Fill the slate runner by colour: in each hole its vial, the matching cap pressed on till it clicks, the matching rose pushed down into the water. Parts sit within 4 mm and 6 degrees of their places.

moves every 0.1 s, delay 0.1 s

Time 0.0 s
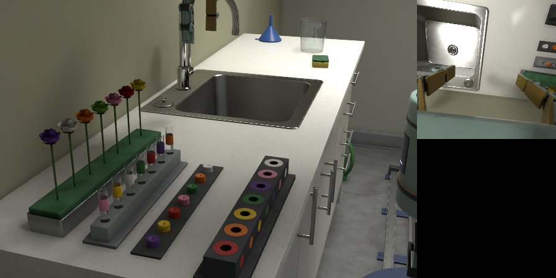C522 R494581634500600500466500406176e595435625

hold
B500500503
B500501512
B500502525
B500503538
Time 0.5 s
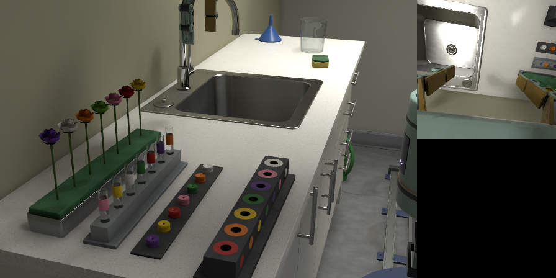C522 R494581630500600500468500405176e595435624

B500504549
B500504559
B501505567
B501505574
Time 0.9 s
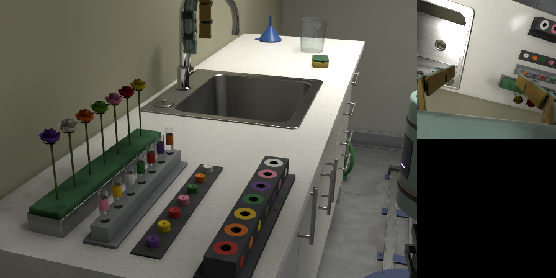C522 R494581600500600500483500401176e594435611

B501506578
B501506580
B502506581
B502505579
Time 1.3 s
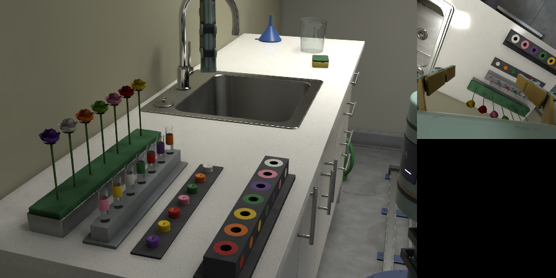C522 R501581556500600501505501400176e596436590

B502505575
B502505569
B503504562
B502503552
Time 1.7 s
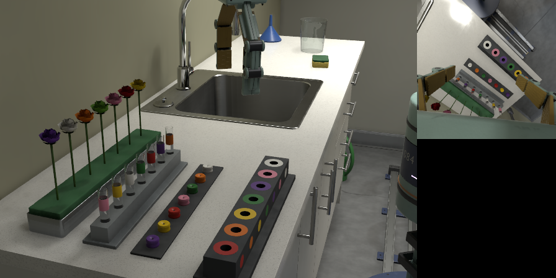C522 R516581518500600501526501404176e603436570

B501502541
B501502529
B501501517
hold
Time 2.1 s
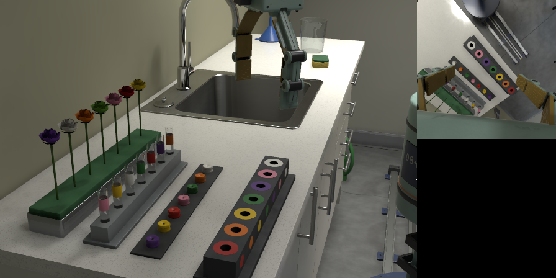C522 R527581500499600501537501407176e608436560

hold
hold
hold
R491504504500503500460
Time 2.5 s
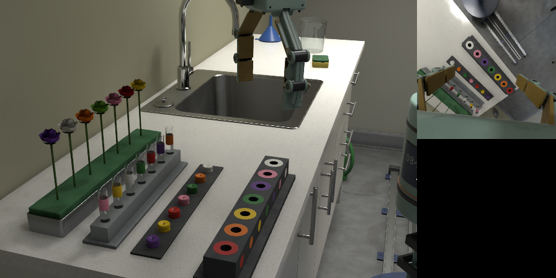C522 R527581499500600500537500407176e608435559

R481508509500507500460
R467514515500511500460
R459517518500513500460
R453519520500515500460
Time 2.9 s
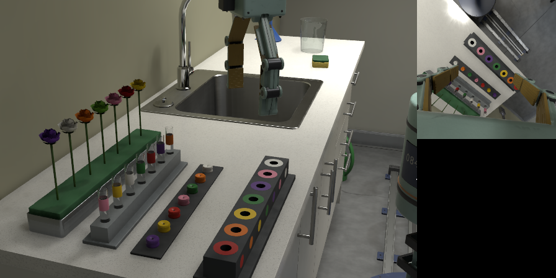C522 R518585503500600500526500403155e603438559

R452520522500516501460
R452519522500516501460
R452519522500516502460
R452520522500516502460
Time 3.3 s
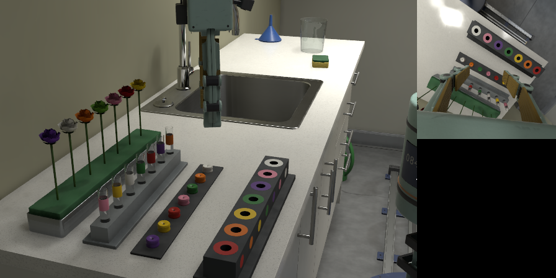C522 R498593512502600500504500400097e588446560

R453520521500517502460
R455519520501517502460
R459518518501516502473
R466515515500513502500
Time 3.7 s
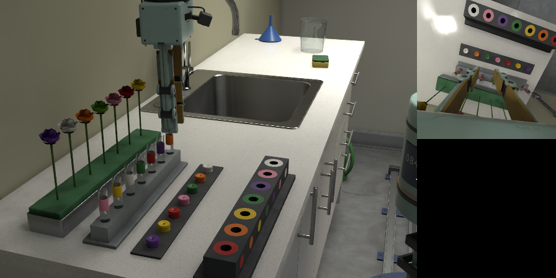C522 R479601521502600500480500402039e573456562

R473514512500509503500
R482513508
R489512504501501502500
R494509502
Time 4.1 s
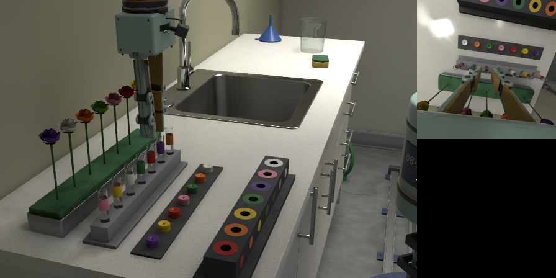C522 R469607526501600500469500405034e564463564

R498505500
R501503500
hold
hold
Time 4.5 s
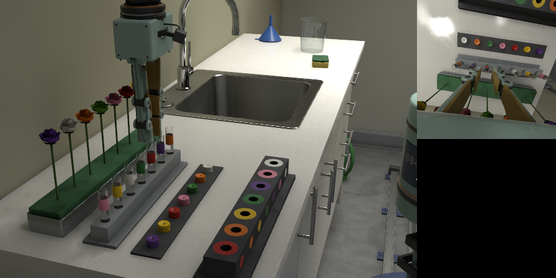C522 R468609526501600500469501405034e562465563

hold
hold
hold
R500510499
R500519499
